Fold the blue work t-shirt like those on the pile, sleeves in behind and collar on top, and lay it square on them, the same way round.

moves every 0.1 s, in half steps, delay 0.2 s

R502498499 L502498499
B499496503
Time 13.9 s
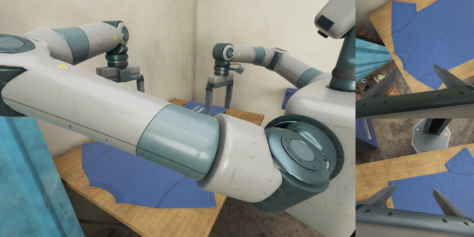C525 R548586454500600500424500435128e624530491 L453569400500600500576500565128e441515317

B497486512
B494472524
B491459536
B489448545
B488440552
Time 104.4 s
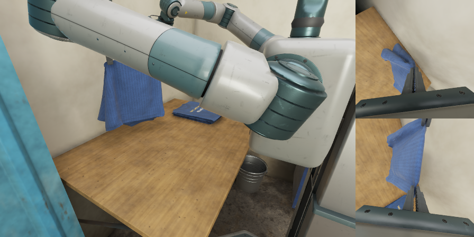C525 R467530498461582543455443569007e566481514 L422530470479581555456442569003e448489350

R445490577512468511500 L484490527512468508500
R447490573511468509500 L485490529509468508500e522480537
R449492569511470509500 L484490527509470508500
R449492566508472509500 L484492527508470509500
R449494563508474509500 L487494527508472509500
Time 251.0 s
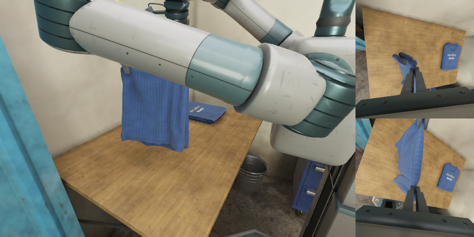C525 R501535421501594535531467589008e547462468 L452535436517594529530467589007e459494336

hold
hold
hold
hold
hold
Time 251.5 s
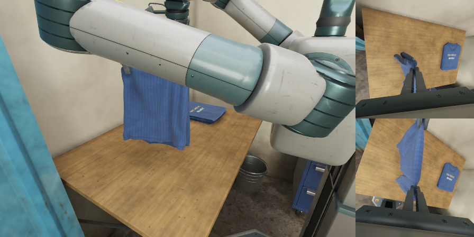C525 R501535421501594535531467589008e547463468 L453536436517594529530467589007e459494336

hold
hold
hold
hold
hold
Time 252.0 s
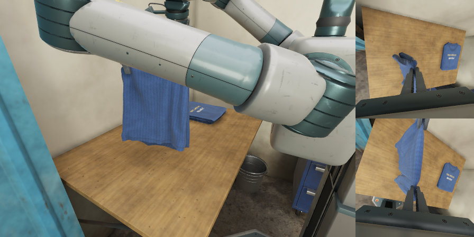C525 R501535421501594535531467589008e547463468 L453536436517594529530467589007e459494336

hold
hold
hold
hold
hold
hold
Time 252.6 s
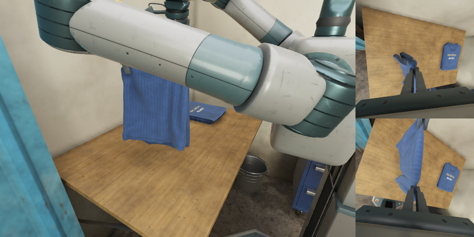C525 R501535421501594535531467589008e547463468 L453536436517594529530467589007e459494336

hold
hold
R503494513502492499500 L501494502503492497500
R504492526503486497500 L497492503506486498500
R503490537506480498500 L494490502509480498500
R503488546509476498500e521490518 L491488502511476498500
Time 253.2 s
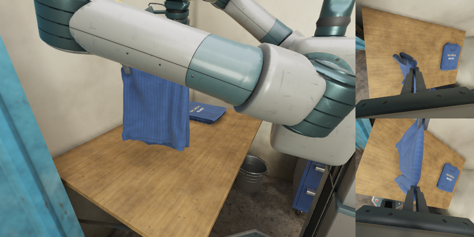C525 R501535422500594535529466590008e547463469 L452535436517594530528466590006e459494336

R502486554511472498500e532476515 L491486505513472497500
R500484561514468498500e536474517 L491484505513468497500
R500484567516464500500 L491484505514464498500
R497484572516462500500 L494484508516462500500
R493486578516460500500 L492486509516460500500
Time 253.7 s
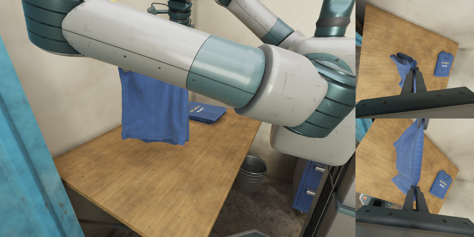C525 R501533432495591541511459591008e553459473 L450533437512591540511459591006e458495330

R490486583517460501500 L495486512517460501500
R489488587517458501500 L498488513517458501500
R488490590518458503500 L499488514518458503500
R488490590517458504500 L505488517517458504500
R487490591517458504500 L506488519517458504500
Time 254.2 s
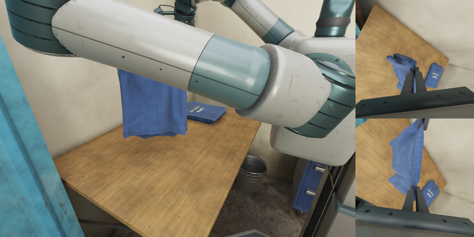C525 R498531447482586547488450586008e560460483 L448531439499586551487450585006e459494322

R485490593515458505500 L508490522515458505500
R483492592515458505500 L510490523514458504500e508476503
R481492591514460507500 L510492526512460505500e511470512
R480494587512462508500 L510492526512462505500
R480494581511464506500 L510494526511464506500
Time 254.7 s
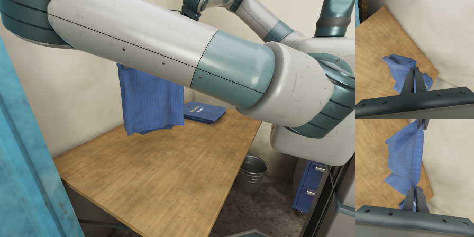C525 R494530465466581549467442574008e570465497 L449530443482581556467441574006e460490321

R479496577511466506500 L511496525511466506500
R477498571508468506500 L510498526508468506500
R476498566508470506500 L508498525508470506500
R476498561507474505500 L507496523507474505500
R479498555507476505500 L507496523507476505500
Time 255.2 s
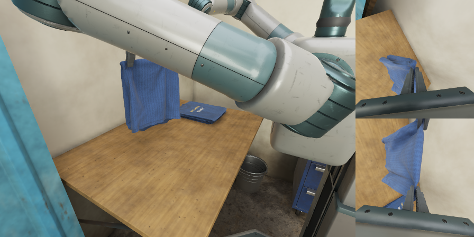C525 R490529479453576544454436562008e581472510 L450529448466576555454435561006e462485326

R481498548505478506500 L506496522505478503500
R482496543504480505500 L506496519504480505500
R485496537504484505500 L503498516503484503500
R487496530503488503500 L505498514503486503500
R493498519503492503500
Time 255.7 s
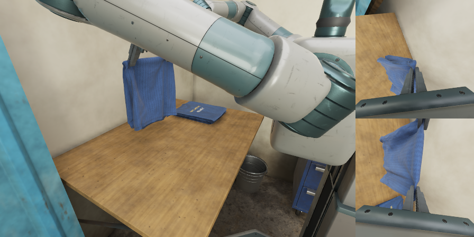C525 R486529489445574539448433553008e588478517 L451529452456573552448432552006e464482333

hold
hold
hold
hold
hold
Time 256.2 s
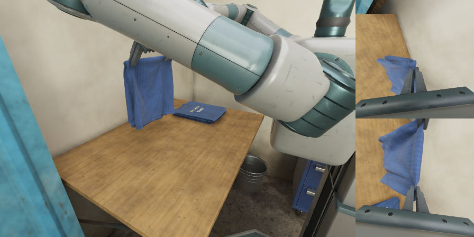C525 R484529492443572538447432550008e590480519 L451529454454573551446432549006e464481336

R500498497
R499496496 L499498496
R498496494
hold
hold
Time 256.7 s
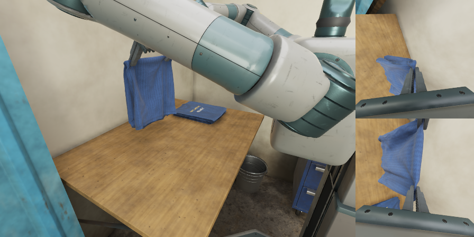C525 R484529492443573538447432550008e590480518 L451529453454573551446432549006e464481336

hold
R503498497
hold
hold
hold
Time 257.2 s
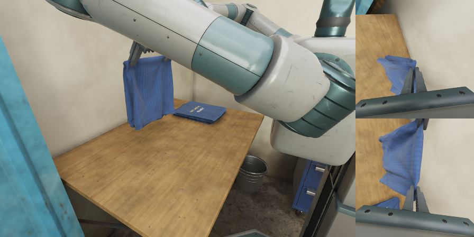C525 R484529491443573538447432550008e590480518 L451529453454573551446432549006e464481336

hold
hold
hold
hold
hold
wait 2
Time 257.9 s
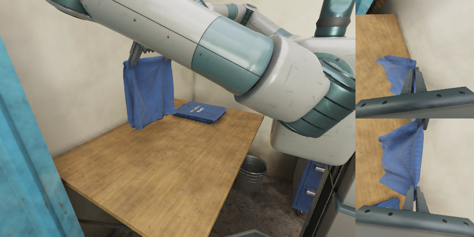C525 R484529491443573538447432550008e590480518 L451529453454573551446432549006e464481336

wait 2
B499496500
B497486501
B494473501
B492461501
R512498511498498501500 B489451501
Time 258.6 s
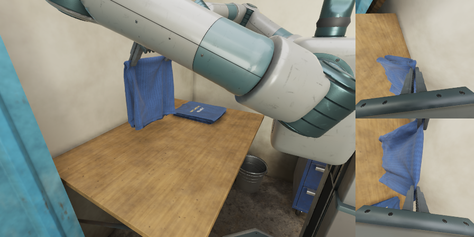C525 R486529494443573538447432550008e593480522 L453530455454573551446432549006e468481339

B487443501
B486437502
B486434502
B486433502
B485434501
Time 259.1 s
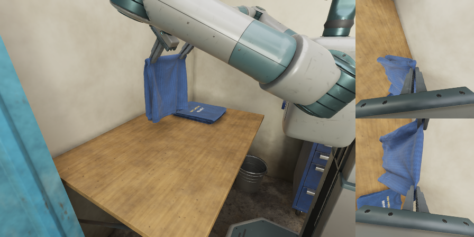C525 R508529516442573537446432550008e613480544 L475529478454573551446432549006e489481360

B486437501
B488443501
B490452501
B491462501
B494473501
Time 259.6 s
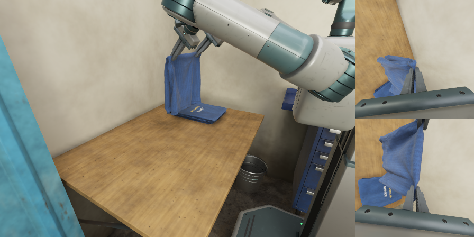C525 R529529540442573536446432550008e634480567 L496529501453573550446432549006e510481383

B497485500
hold
B500499500
hold
B499497500
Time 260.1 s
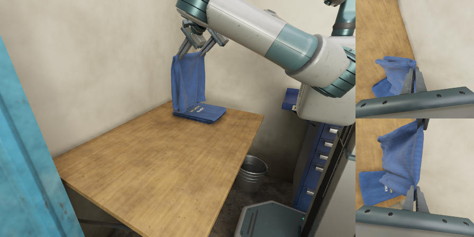C525 R533529544442573537446432549008e638480572 L500530505453573550446432549006e515481388

B499496500
B498494500
B499494500
B498493500
B499493501
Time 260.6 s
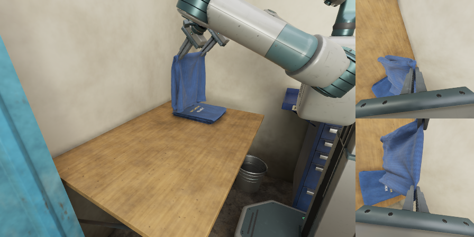C525 R535529546442573537446432549008e641480574 L502529507453573550446432549006e517481390

B498492501
B498492500
B498491500
B498490500
B498490500
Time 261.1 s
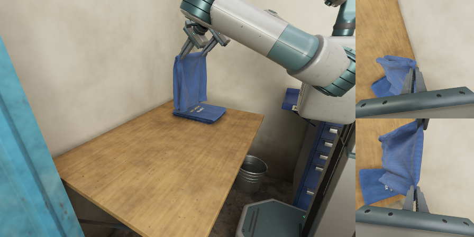C525 R538529549442573537446432549008e643480577 L505530510453573550446432549006e520481392

B498490500
B498489500
B497489501
B497489501
B497489500
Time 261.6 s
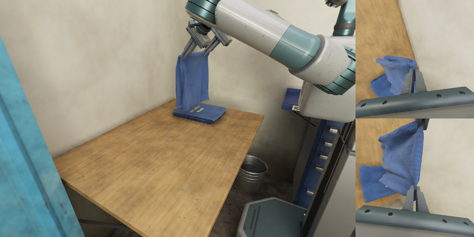C525 R541529553442573537446432549008e647480581 L508530514453573550446432549006e524481396

B498488500
B498489500
B498489500
B497490500
B498490501
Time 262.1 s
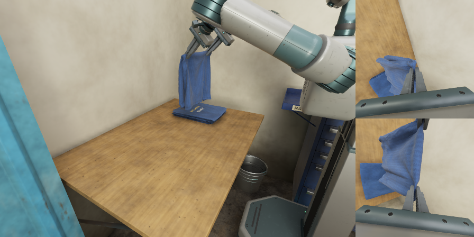C525 R545529557442573536446432549008e650480586 L512530518453573550446432549006e528481401

B498491500
R502496496 B498491500
B498491500
B498492501
B498493500
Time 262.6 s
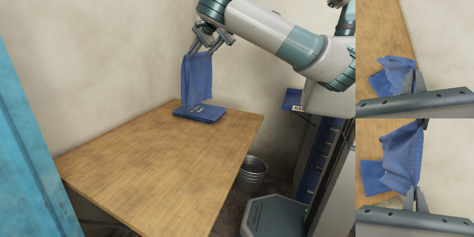C525 R548529560442573536446432549008e654480589 L516529522453573550445432548006e531481404

B499494500
B499494500
B499495500
B499496500
hold
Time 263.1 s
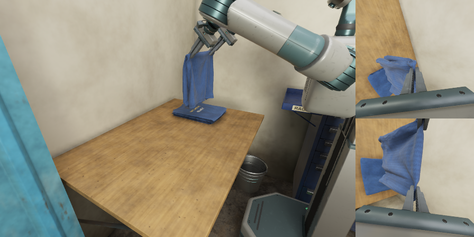C525 R550529563442573536446432549008e656480591 L518530524453573550445432548006e533481406

B500499500
hold
hold
hold
hold
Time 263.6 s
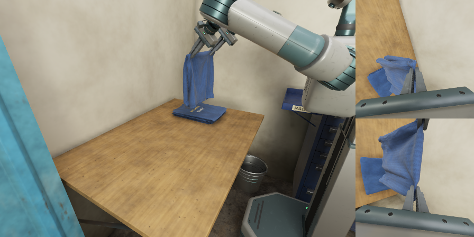C525 R551529563442573536446432549008e656480592 L518530524453573550445432548006e534481407

hold
hold
hold
hold
hold
hold
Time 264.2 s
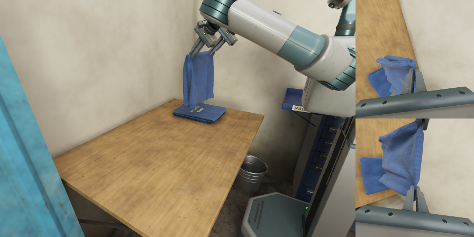C525 R551529563442573536446432549008e656480592 L518529524453573550445432548006e534481407

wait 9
R500498503 L501498502
R498498507 L500498506
R495498515 L496498511501498502500
R493498522501498502500 L495498518
R487498530 L491498526501496502500
R485498537503496503500 L488498532501496502500
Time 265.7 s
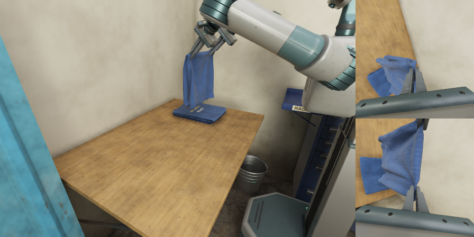C525 R550529565442573536446432549008e657481593 L518529526453573550445431548006e534481409

R480498544503494503500 L486498539501494502500
R477498549503494503500 L484498543501494502500
R472498556503494503500 L481498548503494503500
R469498559503494503500 L478498551503494503500
R465498563503492503500 L474500555503492503500
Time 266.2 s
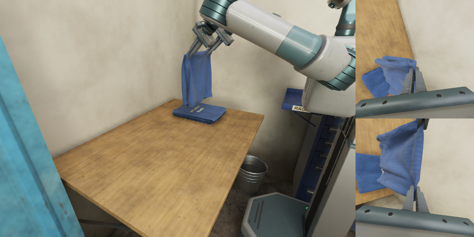C525 R546529573440572535445431547008e659485595 L515530533451572549444431546006e535482416

R462498566503492503500e498518507 L471500558503492503500
R457498569503492503500e495520507 L468500560503492503500
R456498571503492503500 L465498563504492505500
R450500570504492505500 L462500563504492505500
R447500570504492505500 L459500562504492505500
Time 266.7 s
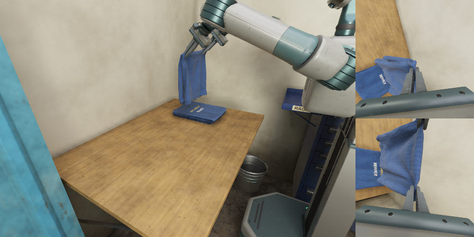C525 R539530585437570533444430544008e659488597 L509530544448571547444430543006e537484428

R444500570504492505500 L458500561504492505500
R444500570504492505500 L455502561503492503500
R444502570504492505500 L455504561503492503500
R445504567504492505500 L455506561503492503500
R443506563 L454506556504492505500
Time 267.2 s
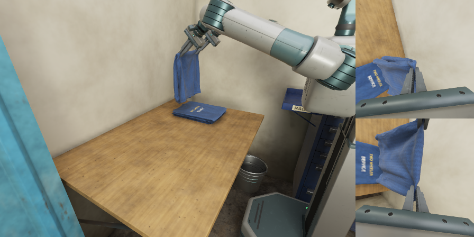C525 R529530600434569531443428540008e655493597 L501531557444569545443428539006e540488442

R444508560503494503500e451520487 L453508552504492505500
R444508552503496503500 L453508547
R446508545504496505500 L452508539504496505500
R449510536 L452510534
R453512531 L454512530
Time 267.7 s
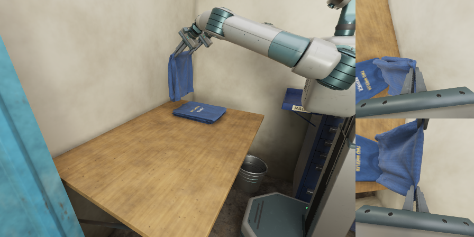C525 R517532612432567529443427537008e648497595 L492533568441568543442427536006e545493454

R456512525503500503500 L457512524501500504500
R462514520503500503500 L462514520
R466510516 L469512516503500503500
R474508512 L475510511503498503500
R481506509 L481508509
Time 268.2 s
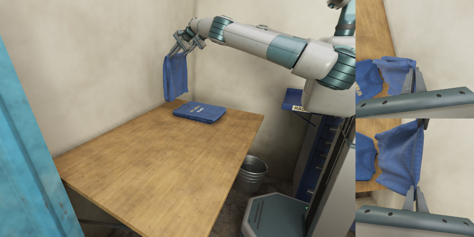C525 R508535618431566529444425535007e640500593 L483536574439566544444425535006e549499463

R487504506501500502500 L486504505
L490502501501500502500
hold
hold
hold
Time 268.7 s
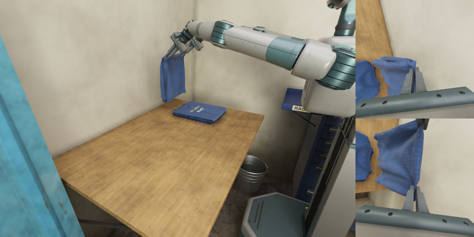C525 R505537620430565529444425535007e637502591 L480537576438565544444425534006e551501466

hold
hold
hold
L505496493
hold
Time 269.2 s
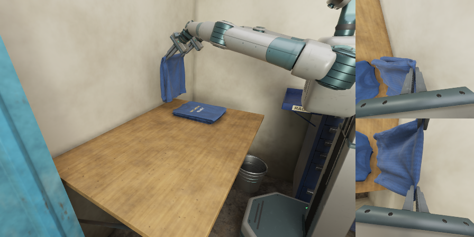C525 R505537620430565529444425535007e637502591 L479537576438565544444424534006e551502466

hold
hold
hold
hold
hold
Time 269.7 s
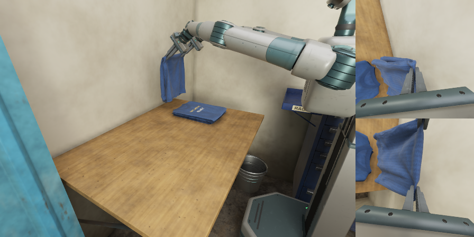C525 R505537620430565529444425535007e637502591 L480537576438565544444424534006e551501466

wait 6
R502506496 L503508495
R500516494 L503518495
R500526494 L502528493
R500532494 L502534493
R503536495 L503538492
R506538495 L506540492
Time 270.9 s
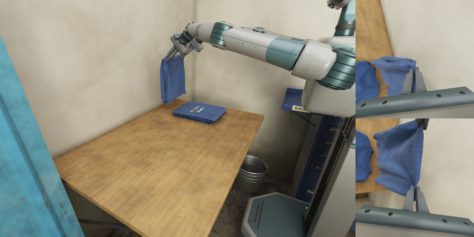C525 R505541620430565529444425535007e637504592 L480541576438565544444424534006e550503465

R509542492 L509540489
R514546488 L515544487
R521548484 L522546483
R528546481 L530546479
R537542476500498500500 L536544474
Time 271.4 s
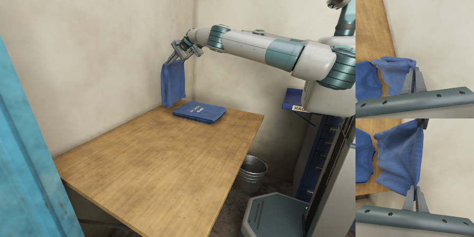C525 R506549619430565529444425535007e639507594 L481550575438565544444424534006e546506462

R544538472e533510519 L543540470500500497500
R550538466499498498500 L550538466e480498475
R555538465 L553538464499500496500
R555538463499500496500 L555538463
R558540463 L556542461
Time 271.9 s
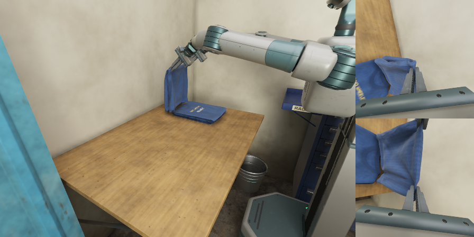C525 R514558615430565529444425535007e647509598 L489558570439566544444425534006e542505455

R558540463 L559542461
R559542461499500498500 L561542460497500497500
R561544460499500498500 L561544460
R564546460 L564544460
R564548460497500497500 L562546459
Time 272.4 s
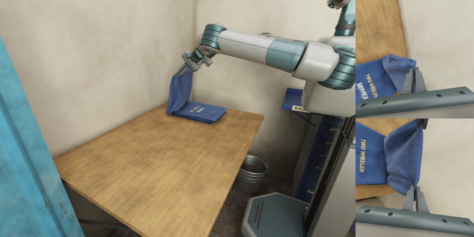C525 R525566608431566529443426535007e655512602 L500566563440567544443426535006e538505450

R562548459 L564548460500500497500
R562548459e535518512 L562550459499498496500
R564550457499498496500 L562550459
R564550460 L562552459
R564550460499500496500 L562552459497500497500
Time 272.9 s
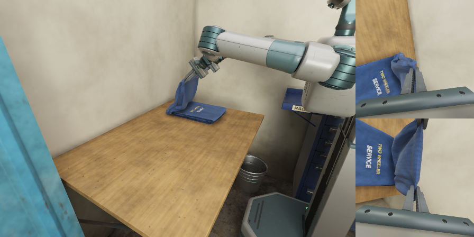C525 R537575601432568528442427536007e663516605 L512576556441568543442427535006e536508446

R562552462499500496500 L562554459
R561554460 L561554460499500496500e496520498
R559554461497500497500 L559554461499500496500e496522498
R558556463497500497500 L556554464499500496500
R556556464498500494500 L556556464496500495500
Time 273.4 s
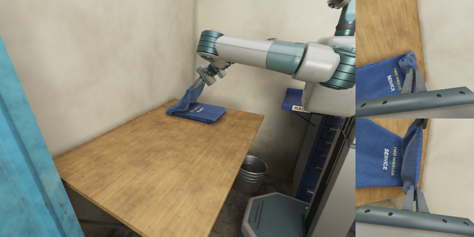C525 R548586594433569527441429537007e670521607 L523586549442570542440428536006e535511445

R553556464 L552556465496500495500
R552556465498500494500e517520504 L553556467498500494500
R549554468498500494500 L550556466498500494500
R547554469 L549554468498500494500
R545552469498498494500 L545554469
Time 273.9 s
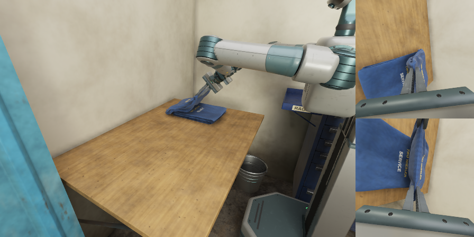C525 R558597588436572526439431538007e675526608 L533597543444572541439431538006e534517445

R544554472 L542552472496498495500
R542552472498500494500 L540552473
R538550477 L540550476498500494500
R536548477497500497500 L537550476
R534546478497500497500 L534546478499500496500e502530509
